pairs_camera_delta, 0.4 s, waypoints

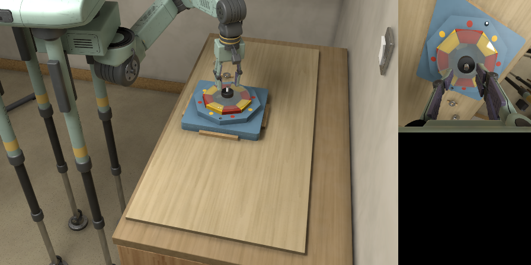R 93 -164 1403, 1 76 65, -98 15 -16, 49. Base. Camera 1771, 0 -76 -65

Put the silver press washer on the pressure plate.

position x=+4 y=-63 z=+79 rotation rx=-0.2 ry=-21.0 rz=-18.2 grip=-3 | base forward=+0 left=+0 turn_left=+0.0
